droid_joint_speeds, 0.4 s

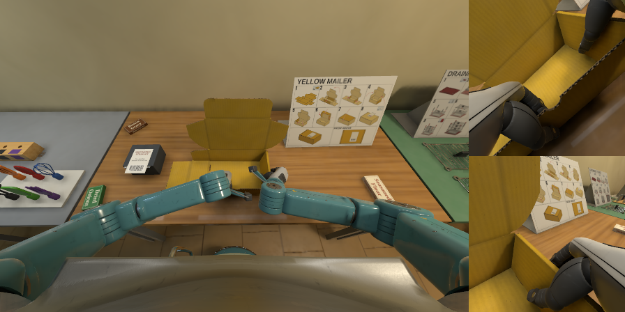R joints 38 31 -81 112 -10 -98 150, 433 -135 31, 50 28 -82, 46 -89 -2, 23, tips 20 23 125, 20 68 129, 7 54 126. L joints 35 19 -71 112 9 -93 73, 359 29 21, -17 -2 -98, -98 1 17, 0, tips 16 -36 124, 21 -48 123, 5 -49 122. Torso joints 347. Base. Head 0 55. Camera 126 0 593, 58 0 -82, 0 -100 0

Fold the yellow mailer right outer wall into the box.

[0.00, 0.00, 0.00, 0.00, 0.00, 0.00, 0.00, 1.00, -0.001, -0.003, 0.002, 0.002, 0.010, 0.005, 0.001, -0.010, -0.010, 0.00, 0.00, 0.00, 0.00, 0.00, 0.00, 0.00, 1.00, 0.000, 0.000, 0.000, 0.000, 0.000, 0.000, 0.000, 0.000, 0.000, 0.000, 0.000, 0.000, 0.000, 0.00, 0.00]
